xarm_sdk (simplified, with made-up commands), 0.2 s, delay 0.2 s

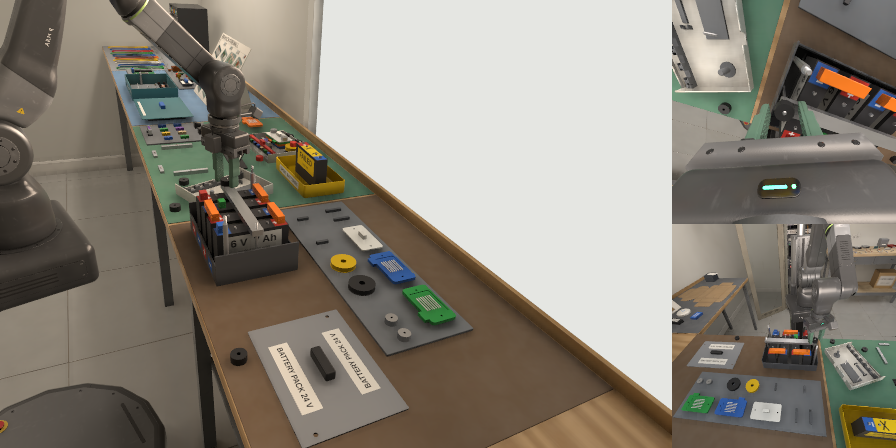R 481 -92 973, 0 0 -100, 19 -98 0, 40. Base. Camera -27 -1010 1433, 60 64 -48, 75 -66 8
arm.set_servo_cartesian([480.6, -91.9, 973.3, 179.9, 0.1, 11.2])
arm.set_gripper_position(307)
base.move(0.0, 0.0, 0.0)

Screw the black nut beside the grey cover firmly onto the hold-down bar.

arm.set_servo_cartesian([471.8, -108.9, 1011.1, 179.9, 0.2, 16.8])
